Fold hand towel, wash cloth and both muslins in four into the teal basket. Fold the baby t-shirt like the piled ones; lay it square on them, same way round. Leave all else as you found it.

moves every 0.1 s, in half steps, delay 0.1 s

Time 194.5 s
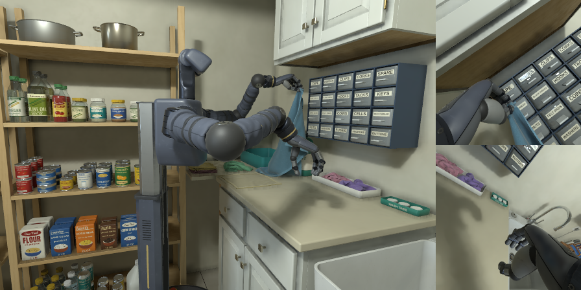C508 R579551462507600497600493500040t515519624i521574625m504575625r487575622l472577609e506517396 L610471584577563506437577495000t516454622i518439627m503447625r487452622l473451609e534508642

L521504425500510500500
L521504427500510502500
L519502427500510502500
L515502428500510502500
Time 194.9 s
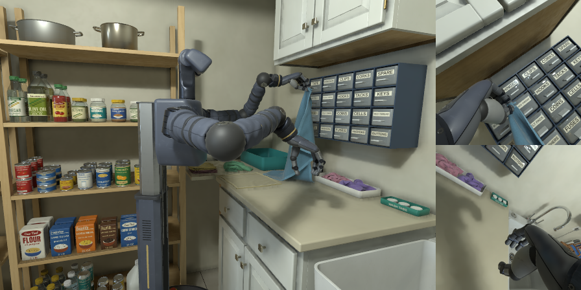C508 R579551462507600497600493500040t515519624i521574625m504575625r487575622l472577609e506517396 L615471567577564500436577500000t516454622i518439627m503447625r487452622l473451609e544507632

L511502426500510500500e529490456
L509502426500510500500
L505502429500510500500
L503504429500510502500
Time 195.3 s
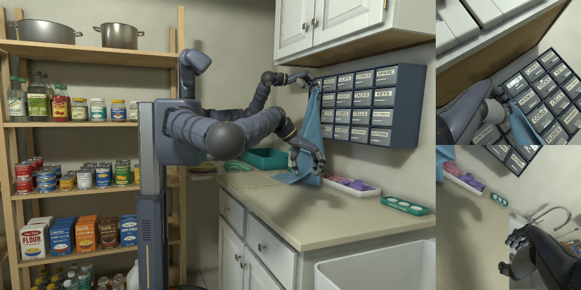C508 R579551462507600497600493500040t515519624i521574625m504575625r487575622l472577609e506517396 L617472551576565495435576505000t516454622i518439627m503447625r487452622l473451609e551505622

L502502431498510502500
L500502432500510500500
L498502434500510500500
L496502436500508500500e513490462
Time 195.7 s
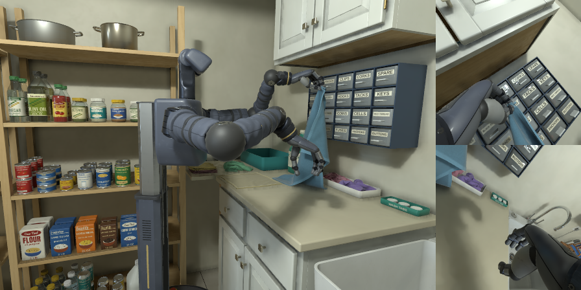C508 R579551462507600497600493500040t515519624i521574625m504575625r487575622l472577609e506517396 L618473536575566489435575510000t516454622i518439627m503447625r487452622l473451609e556505612

L494502438500508502500
L493502442500508502500
L493502444500508500500
L496502448500508500500
